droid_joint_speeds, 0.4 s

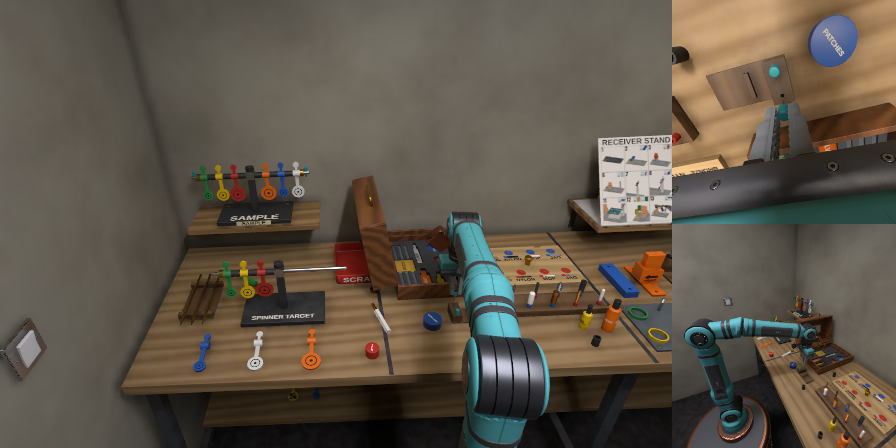R joints 40 -6 107 0 79 -9, 466 -338 93, 0 0 -100, 52 86 0, 11. Base. Camera -215 454 939, 74 -42 -52, -51 -86 -4

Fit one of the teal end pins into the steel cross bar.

[-0.21, -0.04, -0.23, 0.01, 0.24, 0.50, 1.00, 0.000, 0.000, 0.000]
